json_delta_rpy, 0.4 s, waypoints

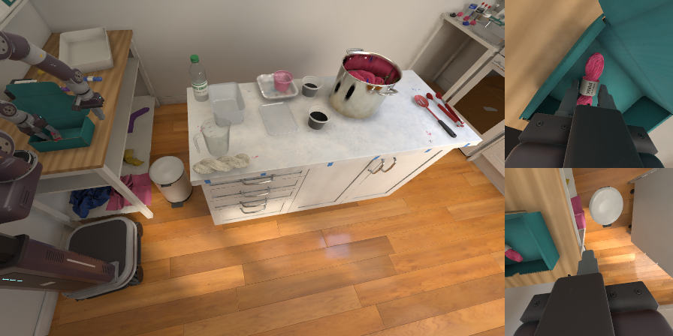R 428 -344 139, 0 0 -100, -8 -100 0, 0. L 461 -58 44, 19 -12 -97, 47 -86 20, 38. Base. Camera -510 -816 907, 51 -18 -84, -27 -96 4

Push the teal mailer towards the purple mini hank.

{"right": {"position": {"x": -0.4, "y": -0.3, "z": 0.2}, "rotation": {"roll": 0.0, "pitch": -0.1, "yaw": 0.0}}, "left": {"position": {"x": -28.6, "y": 28.1, "z": 69.8}, "rotation": {"roll": 4.2, "pitch": 5.8, "yaw": -3.1}}}
